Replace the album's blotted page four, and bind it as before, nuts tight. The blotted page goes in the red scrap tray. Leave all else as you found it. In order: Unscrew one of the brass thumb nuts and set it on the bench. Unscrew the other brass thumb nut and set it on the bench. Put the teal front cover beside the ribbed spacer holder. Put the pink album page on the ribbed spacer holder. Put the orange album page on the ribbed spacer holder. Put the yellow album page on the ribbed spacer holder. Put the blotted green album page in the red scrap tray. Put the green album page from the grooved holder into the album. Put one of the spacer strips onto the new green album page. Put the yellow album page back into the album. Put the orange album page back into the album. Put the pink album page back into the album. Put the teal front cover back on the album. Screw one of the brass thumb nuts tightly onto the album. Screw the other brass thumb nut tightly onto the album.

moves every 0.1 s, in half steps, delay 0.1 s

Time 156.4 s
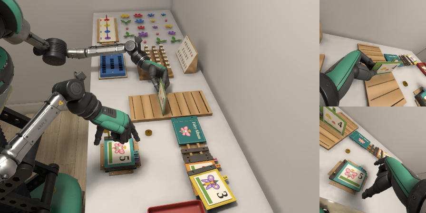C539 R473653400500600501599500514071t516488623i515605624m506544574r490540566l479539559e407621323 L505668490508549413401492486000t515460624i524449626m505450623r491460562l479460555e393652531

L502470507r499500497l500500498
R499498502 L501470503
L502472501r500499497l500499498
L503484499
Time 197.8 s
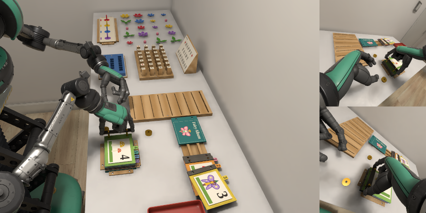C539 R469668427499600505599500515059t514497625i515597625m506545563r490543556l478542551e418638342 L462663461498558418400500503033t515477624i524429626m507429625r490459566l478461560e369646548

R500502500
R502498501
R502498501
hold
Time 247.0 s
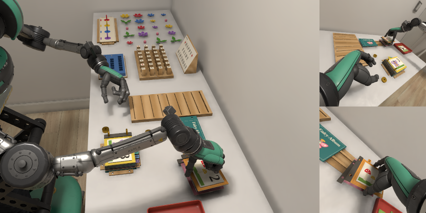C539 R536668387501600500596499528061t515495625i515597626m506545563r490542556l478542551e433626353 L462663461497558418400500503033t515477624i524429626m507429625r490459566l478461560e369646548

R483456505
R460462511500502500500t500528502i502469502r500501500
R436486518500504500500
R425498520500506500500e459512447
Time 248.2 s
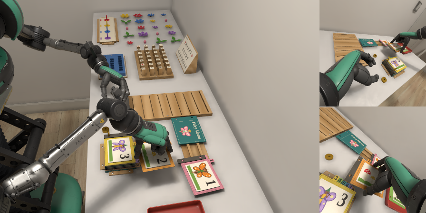C539 R496662399504600501598496520061t514495625i516597627m506545563r490543556l478542551e414629331 L462662461497558418400500503033t515477624i524429626m507429625r490459566l478461560e369646548

R424504522502506501500
R429506521e480494484
R432506518499504502500e482492485
R436506518
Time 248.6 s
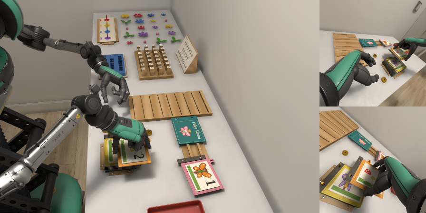C539 R482663403504600501598496517061t515494624i515595627m506545563r490543556l478542551e410628328 L462662461497558418400500503033t515477624i524429626m507429625r490459566l478461560e369646548

R445504517500502500500
R467504509
hold
hold
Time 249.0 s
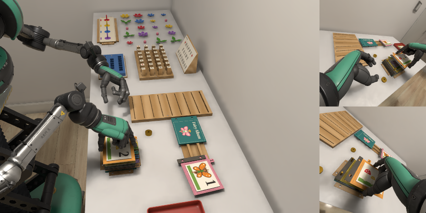C539 R472664406504600501599496516061t515494624i515595627m506545563r490543556l478542551e406628326 L462662461497558418400500503033t515477624i524429626m507429625r490459566l478461560e369646548

hold
R501512504
R501524509501500498500
R500528511501500496500
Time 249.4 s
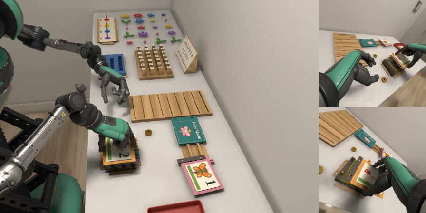C539 R472666406504600501599496516061t515494624i515595627m506545563r490543556l478542551e407628326 L462662461497558418400500503033t515477624i524429626m507429625r490459566l478461560e369646548

R500524511501500496500
R500514511
R499504508
R500498506
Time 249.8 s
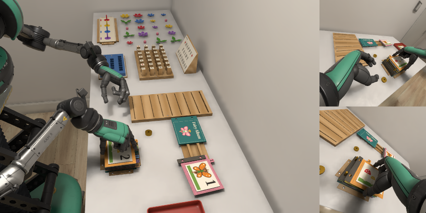C539 R473670409506600502599494516061t515494624i515595627m506545563r490543556l478542551e406631328 L462662461497558418400500503033t515477624i524429626m507429625r490459566l478461560e369646548

R498498506
hold
hold
R500500500
hold
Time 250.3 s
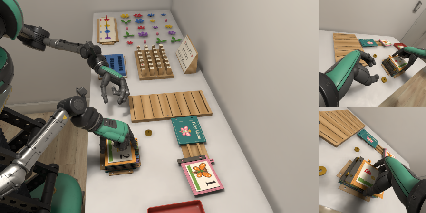C539 R473670409506600502599494516061t515494624i515595627m506545563r490543556l478542551e407632328 L462662461497558418400500503033t515477624i524429626m507429625r490459566l478461560e369646548

R500498500
R501490498
R499482496
R498476499499502502500
R497476508
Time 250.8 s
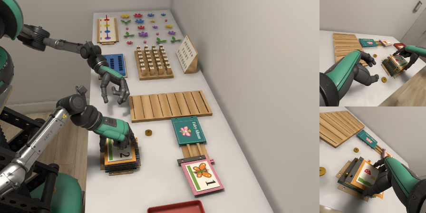C539 R473667409506600502599494516061t515494624i515595627m506545563r490543556l478542551e407631328 L462662461497558418400500503033t515477624i524429626m507429625r490459566l478461560e369646548

R498484516
R498496518
R498506512
R499510504
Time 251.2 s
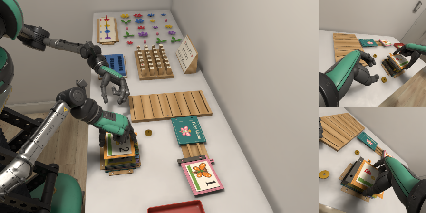C539 R472665412505600501599495515061t515494624i515595627m506545563r490543556l478542551e410633331 L462663461497558418400500503033t515477624i524429626m507429625r490459566l478461560e369646548

R500512500
R500510500
hold
hold
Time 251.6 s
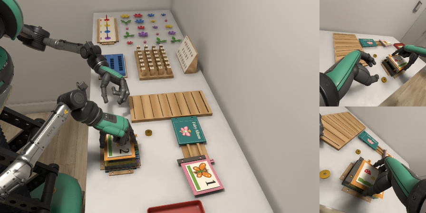C539 R472667412505600502599495515061t515494624i515595627m506545563r490543556l478542551e409633331 L462662461497558418400500503033t515477624i524429626m507429625r490459566l478461560e369646548

hold
R498502499
R498506499
R500506500
R500504500
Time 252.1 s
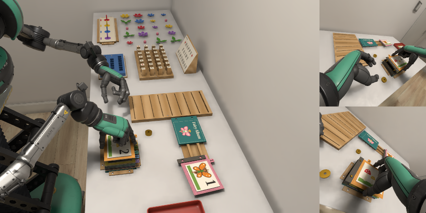C539 R472668412505600501599495515061t515494624i515595627m506545563r490543556l478542551e409634331 L462662461497558418400500503033t515477624i524429626m507429625r490459566l478461560e369646548

hold
R498502499
hold
R501502498
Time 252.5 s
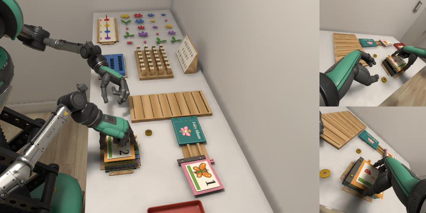C539 R472669412505600501599495515061t515494624i515595627m506545563r490543556l478542551e409634331 L462662461497558418400500503033t515477624i524429626m507429625r490459566l478461560e369646548

hold
R500502500
R500502500
R500502500
